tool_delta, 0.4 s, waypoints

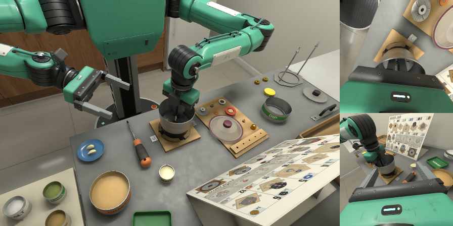R -126 368 381, 94 26 -23, -23 0 -97, 110. L 56 488 444, 0 100 0, 79 0 -61, 8. Base. Camera 550, 4 74 67, 100 -6 0

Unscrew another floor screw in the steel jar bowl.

R500500500 L502500501500501409510 B500500500
